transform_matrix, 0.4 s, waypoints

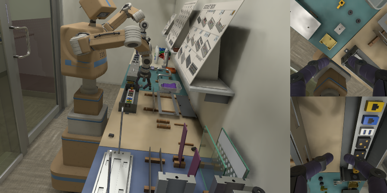R 391 -59 120, -5 31 -95, -100 0 5, 17, tips 0 -17 146, 0 17 146. L 350 236 281, 0 0 -100, 70 -71 0, 32, tips 0 24 146, 0 -24 147. Base. Camera 375 -1366 627, 3 91 -40, 99 2 12
right matrix: -0.014 -0.999 -0.049 0.391 -0.950 -0.002 0.313 -0.059 -0.313 0.051 -0.948 0.120; gripper: 0.017; thumb: 0.000 -0.017 0.146; index: 0.000 0.017 0.146
left matrix: 0.711 0.703 -0.002 0.350 0.703 -0.711 -0.001 0.236 -0.002 -0.001 -1.000 0.281; gripper: 0.032; thumb: 0.000 0.024 0.146; index: 0.000 -0.024 0.147
base: 0.000 0.000 0.000

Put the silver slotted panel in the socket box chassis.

right matrix: -0.015 -0.999 -0.047 0.489 -0.952 0.000 0.305 -0.058 -0.304 0.050 -0.951 0.091
left matrix: 0.711 0.704 -0.003 0.350 0.704 -0.711 -0.001 0.236 -0.003 -0.001 -1.000 0.281; thumb: 0.000 0.025 0.146
